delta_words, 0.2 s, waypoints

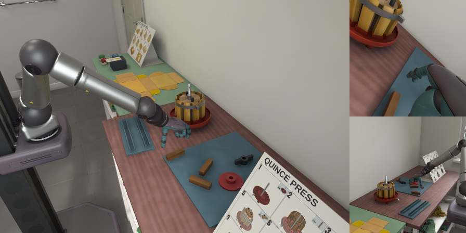R -30 642 844, 3 100 3, 86 -4 52, 96, tips 15 -9 124, 24 103 125, 6 103 125, -10 40 66, -21 39 59. Base. Camera 736, -3 53 85, 100 5 0

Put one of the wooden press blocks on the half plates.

R left 3 down 17 near 7 ccw 1t500500500i500500500m500500500r500500499l500500500
